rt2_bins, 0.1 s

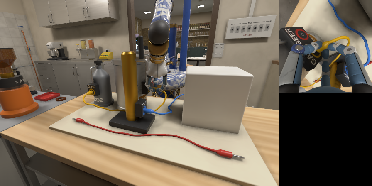R 496 112 922, -36 -16 -92, 85 36 -40, 12, tips 0 -18 146, 9 9 145, -10 6 145. Base. Camera 1050 302 1114, -84 -42 -34, -43 90 -4

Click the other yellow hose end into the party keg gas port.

0 128 127 128 128 128 128 255 128 111 139 133 141 136 122 138 134 128 128 128
